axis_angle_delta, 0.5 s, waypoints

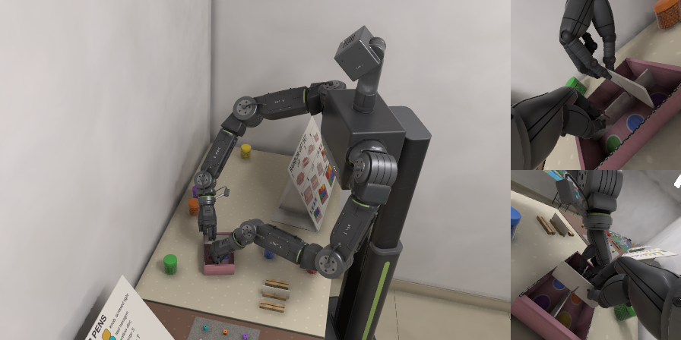R 499 -39 77, -1 21 -98, 1 98 21, 0, tips 13 35 104, 20 44 105, 5 43 104, -9 36 47, -18 35 43. L 480 32 33, 7 -3 -100, -98 18 -7, 0, tips 14 -34 104, 20 -43 106, 5 -41 104, -8 -36 47, -18 -35 43. Base. Camera 620 1260 1335, -16 -79 -59, -99 15 6

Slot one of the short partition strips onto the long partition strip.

right position: 0.0 0.1 -2.7; rotation: 0.11 -0.64 -0.76 1.3; thumb: 0.7 3.7 -2.6; index: -0.6 -2.1 -1.2; middle: -0.2 -2.1 -1.6; ring: 0.1 -0.1 0.0; little: 0.0 0.0 0.0
left position: 0.0 0.0 0.0; rotation: -0.95 0.30 0.02 0.5; thumb: 0.0 0.2 0.0; index: 0.0 -0.2 0.0; middle: 0.0 -0.1 0.0; ring: 0.0 0.0 0.0; little: 0.1 0.1 0.0
base: 0.0 0.0 0.0
